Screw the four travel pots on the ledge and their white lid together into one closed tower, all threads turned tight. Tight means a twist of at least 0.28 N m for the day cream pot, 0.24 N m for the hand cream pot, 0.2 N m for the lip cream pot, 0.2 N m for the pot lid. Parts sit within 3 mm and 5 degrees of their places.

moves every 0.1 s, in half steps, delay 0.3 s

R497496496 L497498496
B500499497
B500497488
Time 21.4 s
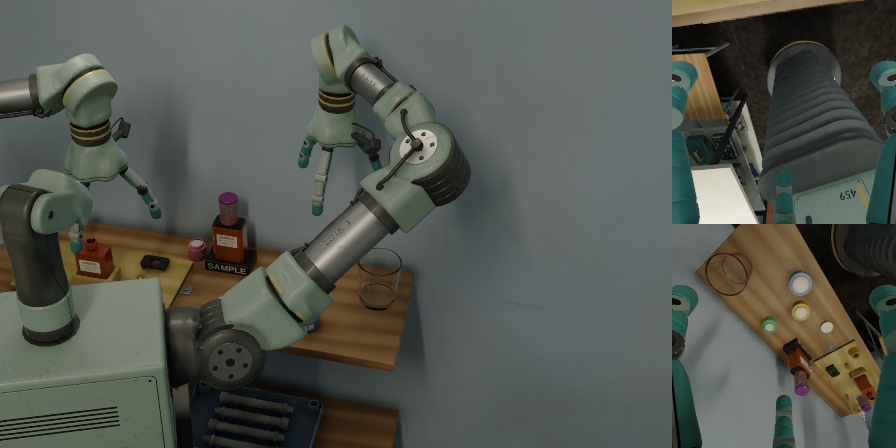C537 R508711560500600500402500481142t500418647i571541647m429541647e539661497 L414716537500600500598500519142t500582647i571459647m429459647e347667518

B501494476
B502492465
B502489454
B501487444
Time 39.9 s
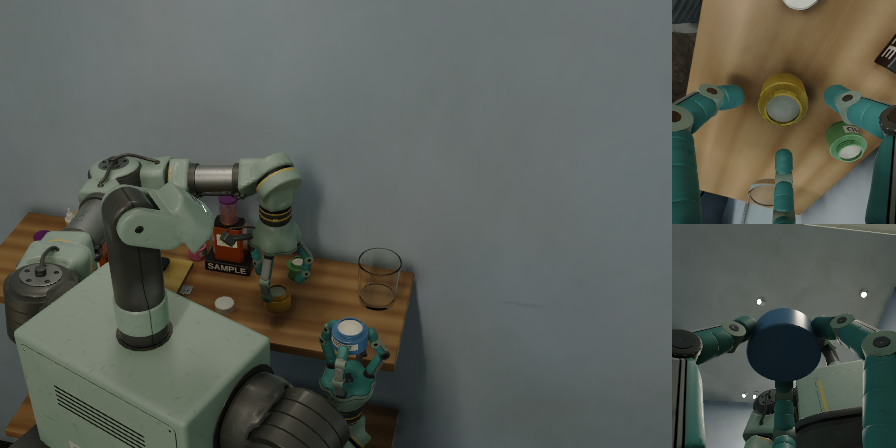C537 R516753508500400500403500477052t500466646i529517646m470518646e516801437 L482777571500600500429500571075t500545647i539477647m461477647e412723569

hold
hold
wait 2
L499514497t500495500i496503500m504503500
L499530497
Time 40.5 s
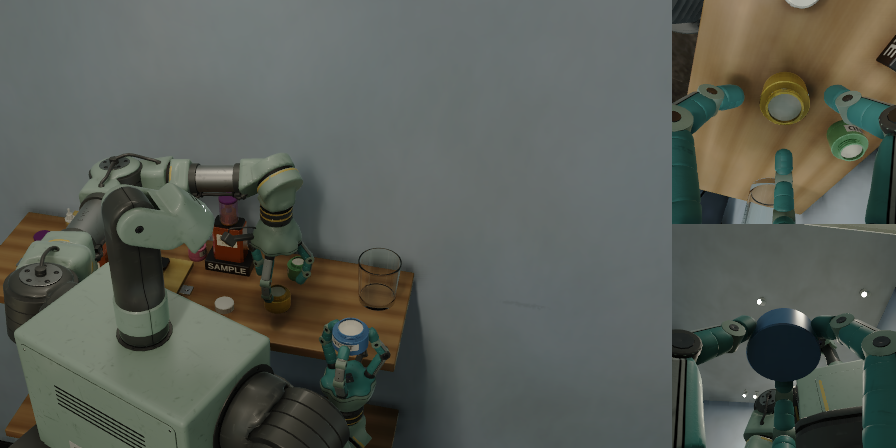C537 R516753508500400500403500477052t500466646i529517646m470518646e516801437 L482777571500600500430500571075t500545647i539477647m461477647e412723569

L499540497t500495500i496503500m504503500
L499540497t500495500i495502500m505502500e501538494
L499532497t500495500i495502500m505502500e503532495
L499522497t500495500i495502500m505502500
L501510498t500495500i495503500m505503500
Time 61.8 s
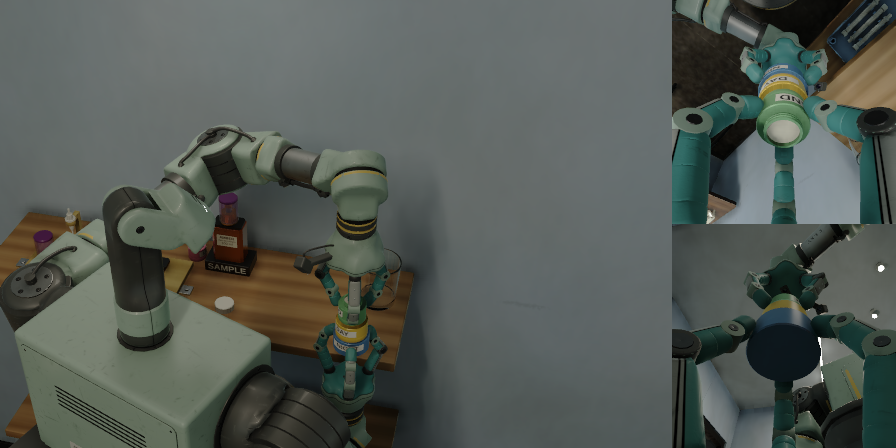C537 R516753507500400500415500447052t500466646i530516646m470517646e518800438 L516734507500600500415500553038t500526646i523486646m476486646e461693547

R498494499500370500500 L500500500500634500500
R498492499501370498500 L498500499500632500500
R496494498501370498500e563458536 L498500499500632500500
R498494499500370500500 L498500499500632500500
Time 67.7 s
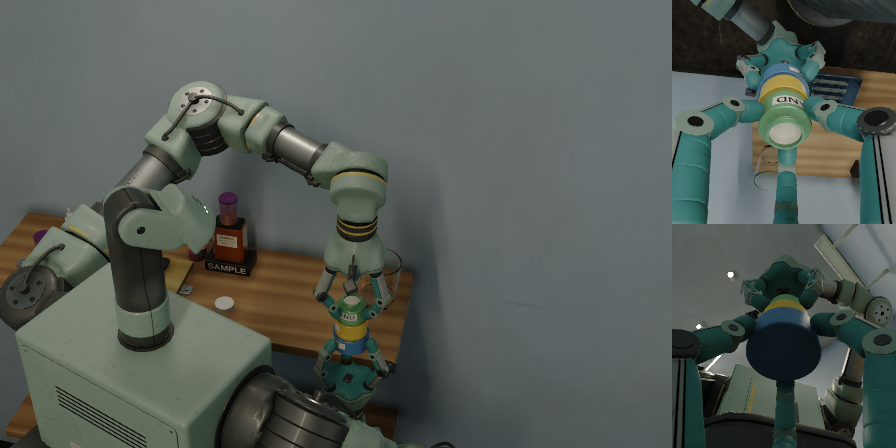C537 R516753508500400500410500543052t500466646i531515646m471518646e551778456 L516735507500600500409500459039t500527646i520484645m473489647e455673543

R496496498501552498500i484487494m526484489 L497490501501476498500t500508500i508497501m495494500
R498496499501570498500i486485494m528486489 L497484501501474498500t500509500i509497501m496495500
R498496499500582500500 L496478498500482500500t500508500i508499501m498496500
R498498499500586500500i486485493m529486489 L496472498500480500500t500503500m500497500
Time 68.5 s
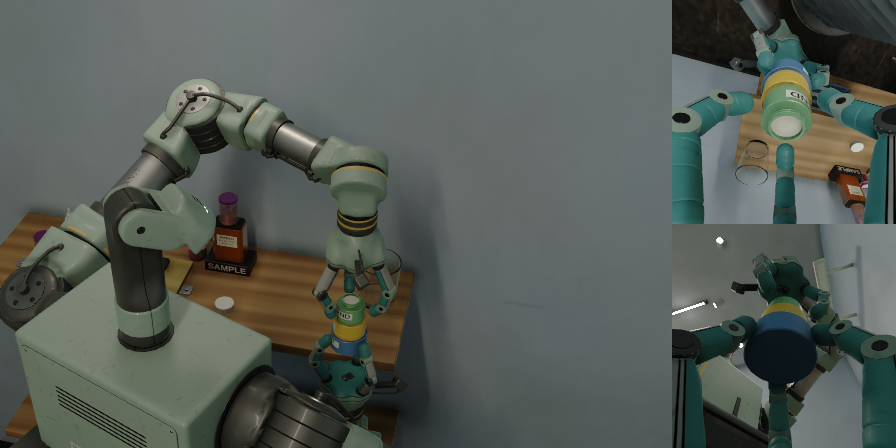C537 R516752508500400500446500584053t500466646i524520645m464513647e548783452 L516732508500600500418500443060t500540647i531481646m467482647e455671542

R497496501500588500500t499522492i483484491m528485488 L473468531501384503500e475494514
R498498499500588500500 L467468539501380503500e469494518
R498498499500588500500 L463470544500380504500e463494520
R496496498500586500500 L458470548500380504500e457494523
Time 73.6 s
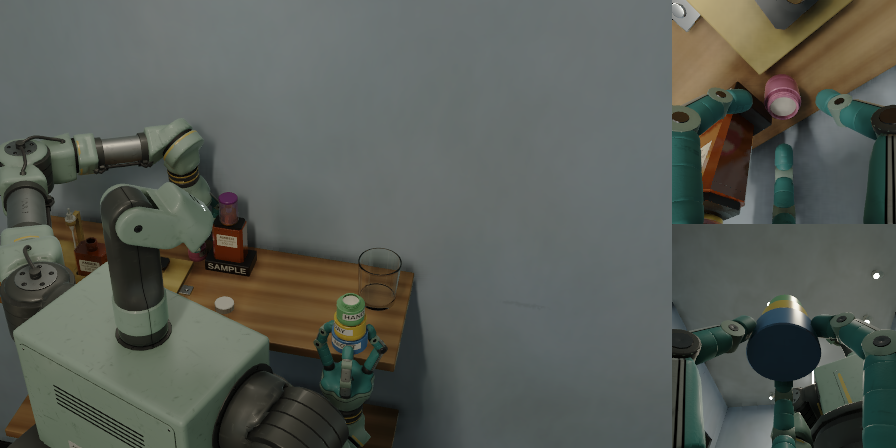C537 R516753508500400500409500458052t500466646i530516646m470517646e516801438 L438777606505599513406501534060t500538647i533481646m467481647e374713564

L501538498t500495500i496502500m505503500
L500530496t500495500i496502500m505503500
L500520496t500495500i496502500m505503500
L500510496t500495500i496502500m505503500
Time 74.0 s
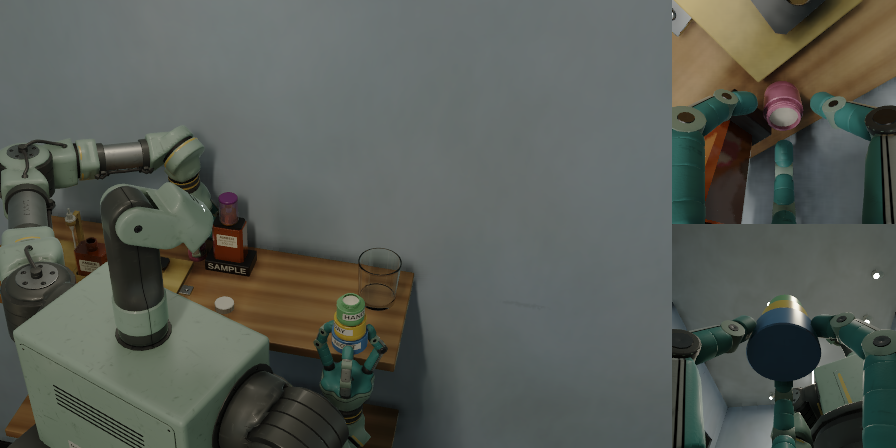C537 R516753508500400500409500458052t500466646i530516646m470517646e516801438 L438782606505599513406501534050t500533647i529483646m472484647e374715564

Lt500495500i496502500m505503500
Lt500495500i496502500m505503499
L501496498t500501500i496502500m500500499
L501492498t500499500i499501500m503502499
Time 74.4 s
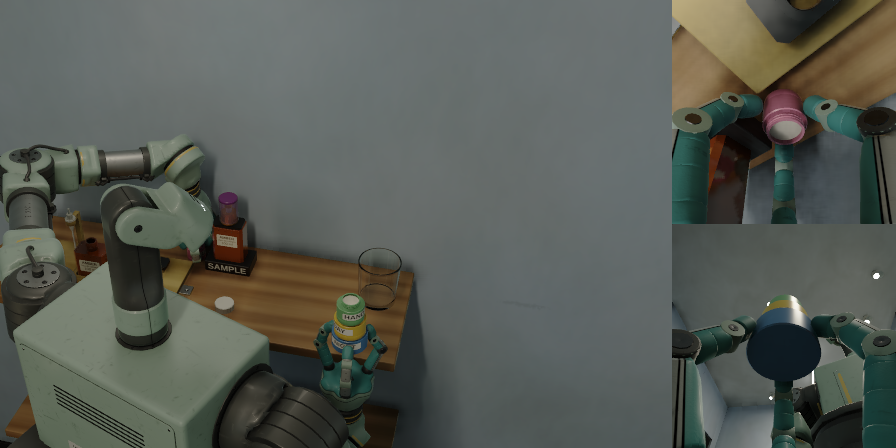C537 R516753508500400500409500458052t500466646i530516646m470517646e516801438 L438786606505599513406501534038t500526647i524486646m477487647e374718564

L501484498t500495498i495503498m507505497
L501466498t500492497i493504497m510506496
L500442496
L503408495m508505497
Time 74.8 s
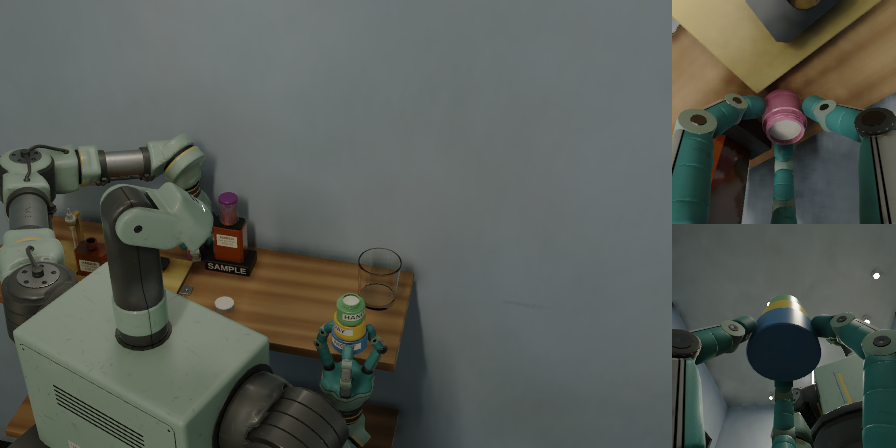C537 R516753508500400500409500458052t500466646i530516646m470517646e516801438 L438785606505599513406501534035t500526647i522487647m479487647e374718564

L504380491i493504497
L510354485500502500500
L516342477
L525338468
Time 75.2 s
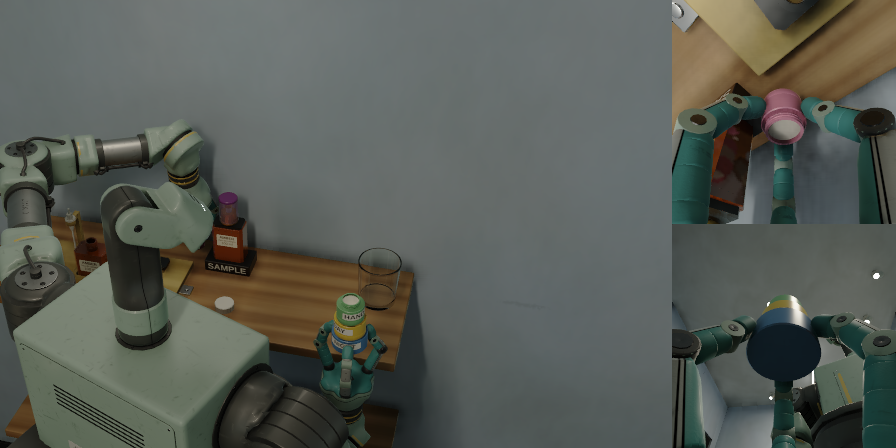C537 R516753508500400500409500458052t500466646i530516646m470517646e516801438 L438775606505599513406501534033t500525646i522487646m480488646e374714564

L533340456500502500500
L542346443
L551354429500502500500
L562368417
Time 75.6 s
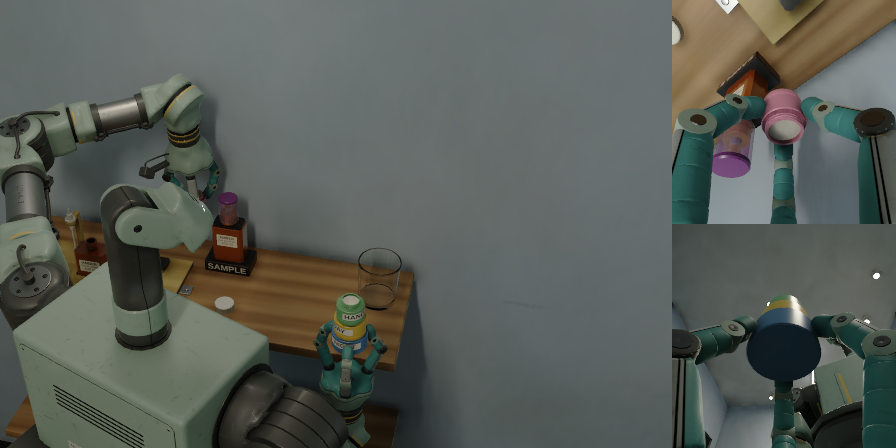C537 R516753508500400500409500458052t500466646i530516646m470517646e516801438 L441749603506599513406501535033t500525646i522487646m480488647e375702564

L572382404499502502500
L580398392
L587412384500502500500
L592430378500502500500
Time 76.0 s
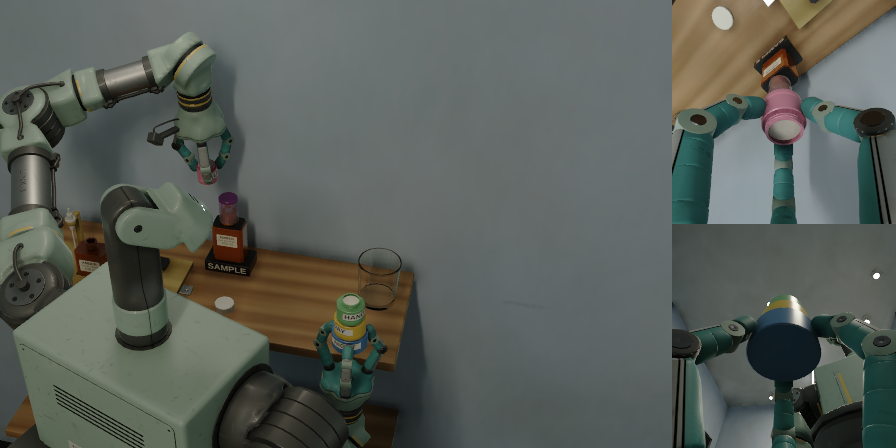C537 R516753508500400500409500458052t500466646i530516646m470517646e516801438 L450725591506599513407501536033t500525646i522487646m480488647e381688563

L596446374
L598460370500502500500
L602472367498502499500
L603484366498504499500
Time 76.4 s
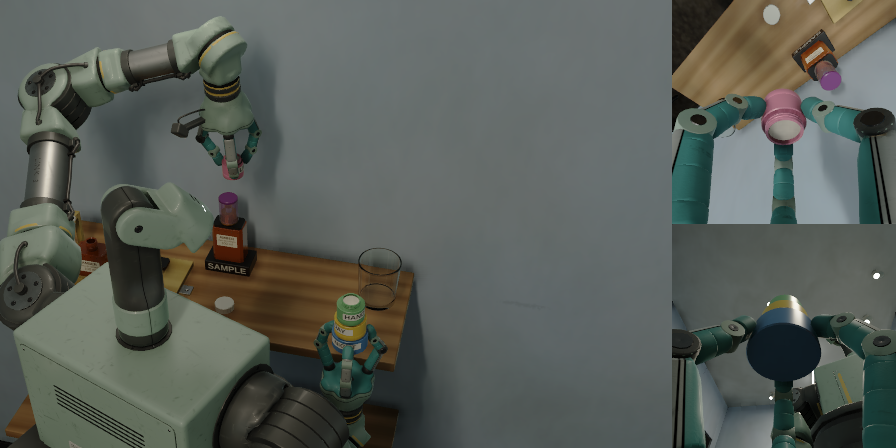C537 R516753508500400500409500458052t500466646i530516646m470517646e516801438 L465711572506599513407500537033t500525646i522487646m480488647e393676561

L601496365t500493498i492505497m508507497
L600506367
L600514367500502500500
L599524368i493504497m507505497
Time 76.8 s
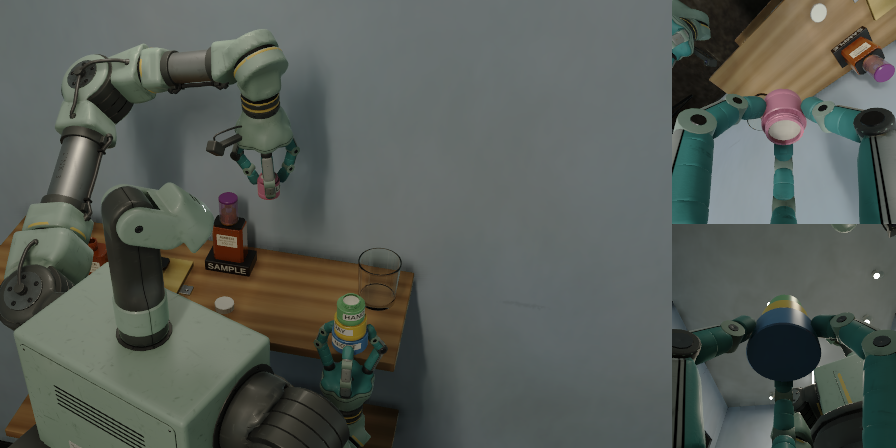C537 R516753508500400500409500458052t500466646i530516646m470517646e516801438 L483707550506599513408500538033t500525646i522487646m480488647e412671559

L596532369
L593538376498502499500
L583542387
L564544411499502497500i493505497m508506497
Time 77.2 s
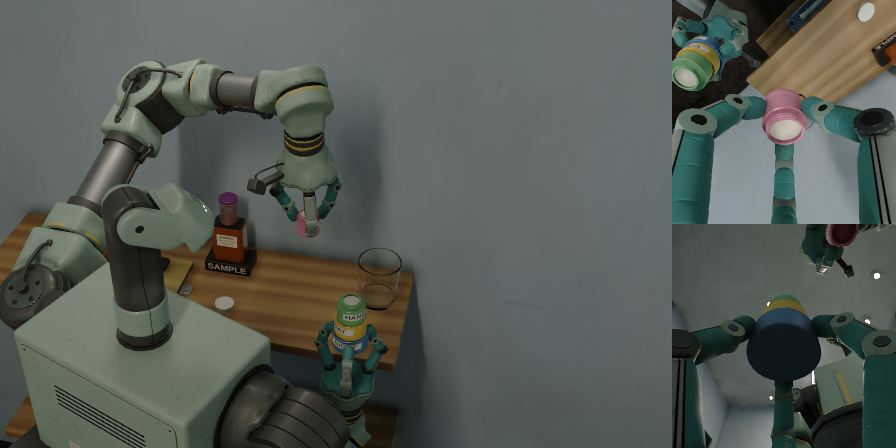C537 R516753508500400500409500458052t500466646i530516646m470517646e516801438 L500710528505599513408500539033t500525647i522487646m479488647e435670553

L543538436
L521524466
L507510486
Rt499521493i478487491
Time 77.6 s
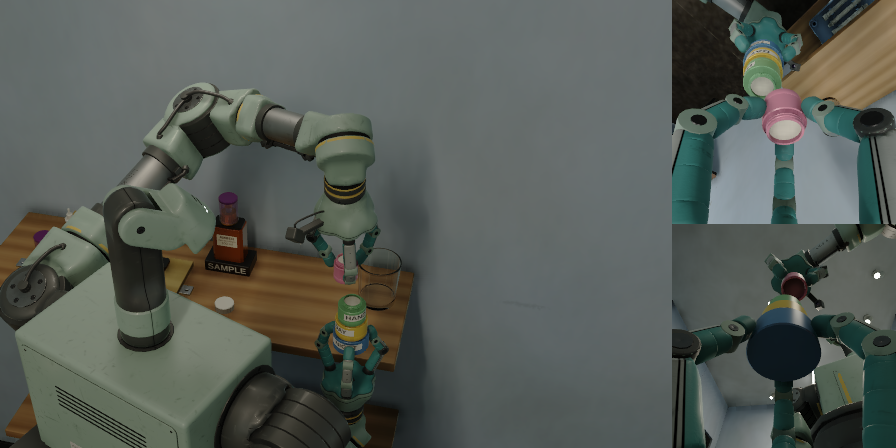C537 R516753507500400500409500458052t500466646i530516646m470517646e516801438 L514718510506599512408500540033t500525647i521487646m479488647e455674544

L496500498500502500500
L496498498
Rt499521493m523483489
hold
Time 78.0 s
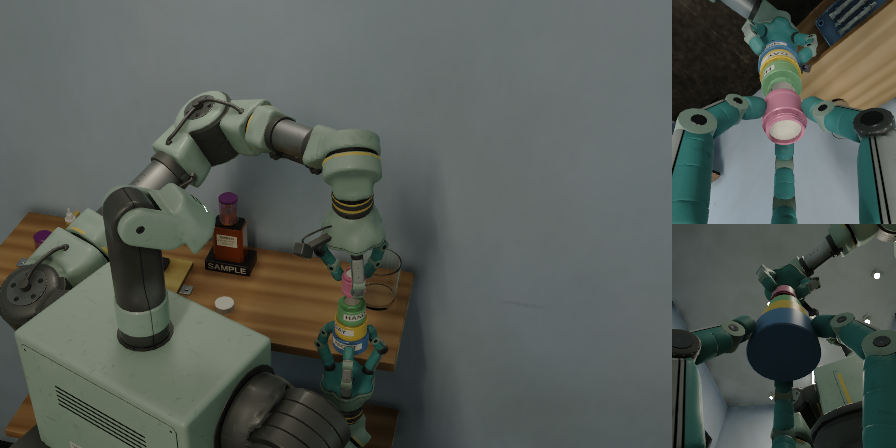C537 R516753508500400500409500458052t500466646i530516646m470517646e516801438 L516720507506599512408501540033t500525647i522488646m479488647e459676542

L496504498t500489496i489507495m512508494
L496516500t500485494i485510492m517510491
L496526500i484510492
L496528500
L496524498m516511492
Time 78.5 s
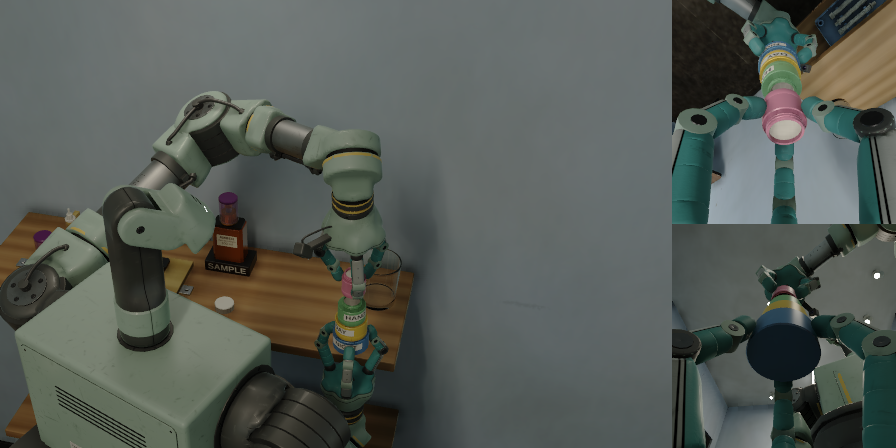C537 R516753507500400500409500458052t500466646i529517646m470517646e516801438 L516720507506599512409501541033t500525647i521488646m479489647e459676542

L496518498
R496496498500486500500 L496512498500514500500
R496496498500462500500 L498504499500538500500
R496494498500430500500e550488507 L498502499500570500500t500484493i482511491m519512491
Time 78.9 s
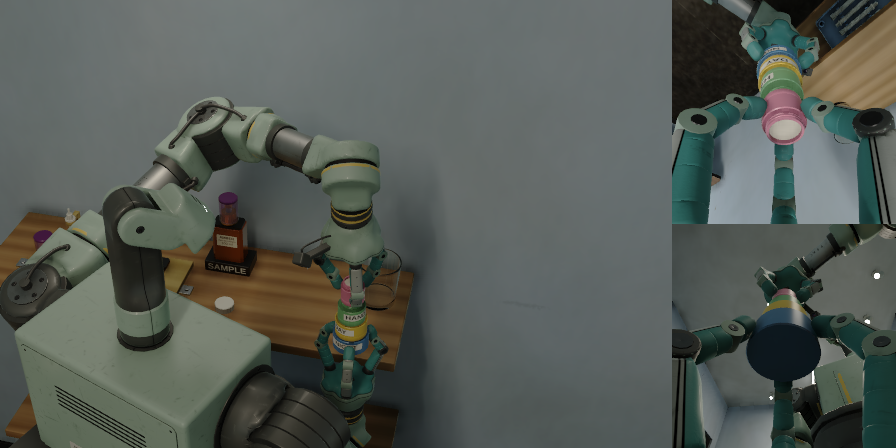C537 R516753508500400500409500458052t500466646i529517646m470517646e516801438 L516725507506599512409501541032t500524647i521488646m480489646e460680544

R498492499500400500500 L498502499500600500500t500482491i480513489m521513488
R498492499500380500500 L500502500500620500500t500480490i478514487m524514486
R498492499501372498500 L500502500498630499500
R496492498501368498500e574464526 L498502499498634499500t500481491
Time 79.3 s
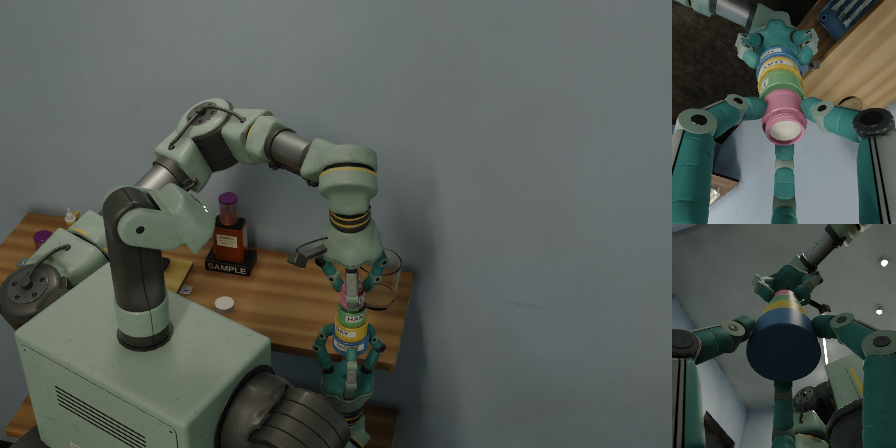C537 R516753507501400500418500442052t500466646i529516646m470517646e519800438 L516726507508599511417500556032t500524646i521488646m480489646e459681545

R496494498501368498500e572460531 L498502499498634499500
R498494499501368498500 L500502500501634498500
R498494499501368498500 L500502500499634497500
R498494499501368498500 L500502500499636497500
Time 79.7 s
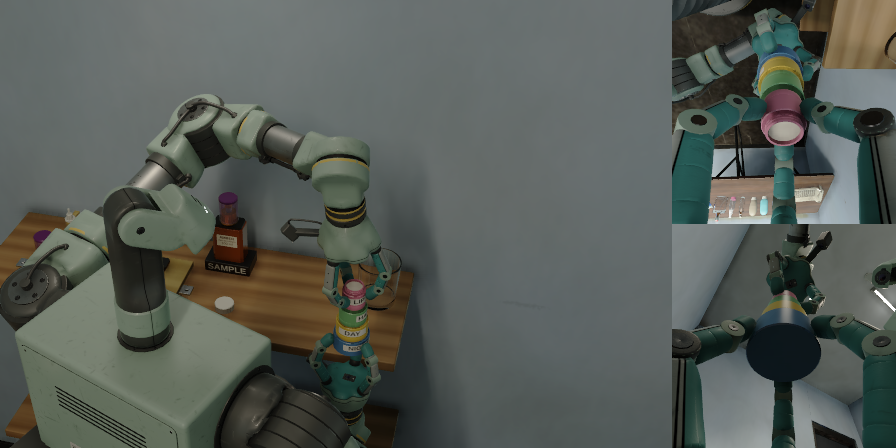C537 R516753507501400500477500403052t500466646i529516646m470517646e531796441 L516726507513599503475501597031t500523646i521487646m480488646e455681548

R498494499500368500500e553456542 L498500499498636499500
R497492501500368500500 L498500499500634500500
R497492501501368498500 L498500499500634500500
R498494499501370498500t499521493i479486491m524484489 L498500499498634499500
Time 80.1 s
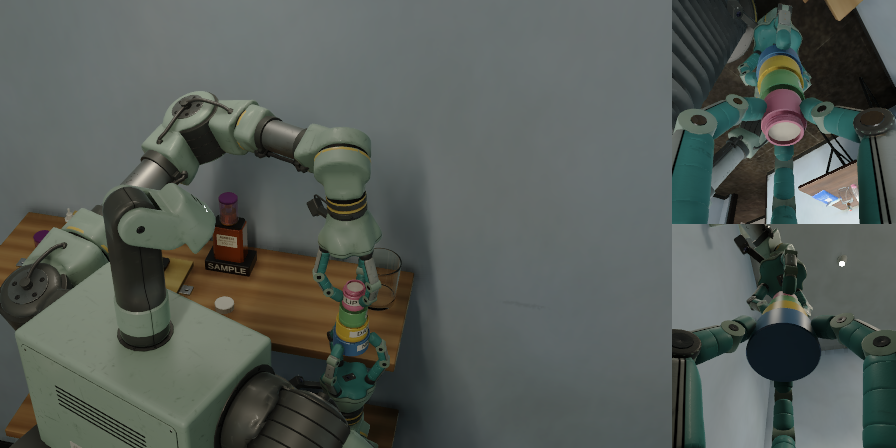C537 R516753507500400500553500415052t500466646i529517646m470517646e541789446 L517727507511599493550501587031t500523646i521487646m480488646e452680549

R498494499500370500500e520472528 L498502499498634499500
R496494498500368500500t499521493m525483488e510484516 L496502498498634499500
R496494498500368500500e502496505 L496500498498636499500i479515488
R496494498500368500500e500498504 L496500498498636499500
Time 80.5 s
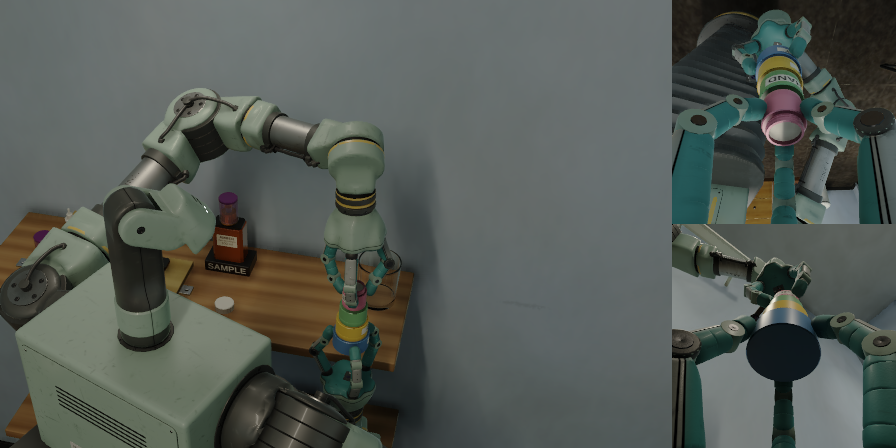C537 R516753508500400500597500477052t500466646i530516646m470517646e548782452 L517727507502599487596501526031t500524646i520487645m480489646e454678547

R498494499500368500500e501498503 L496500498498634499500
R497494501500366500500e502496505 L495500497500634500500
R497494501500366500500e499498502 L495500497500634500500
R497494501500366500500e500498504 L495502497500636500500
